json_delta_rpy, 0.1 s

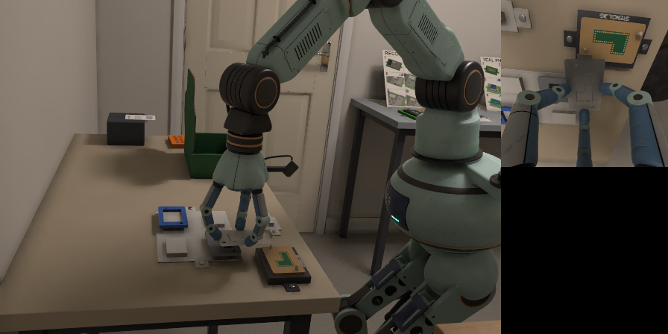R 468 352 59, 2 0 -100, 28 96 1, 49, tips 0 -32 146, 29 17 147, -28 16 146. Camera 519 1129 439, -8 -95 -32, -100 6 8

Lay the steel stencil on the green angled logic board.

{"arm": {"position": {"x": -12.7, "y": 5.1, "z": 0.2}, "rotation": {"roll": -0.3, "pitch": 0.1, "yaw": 12.5}, "grip": 0.24}}
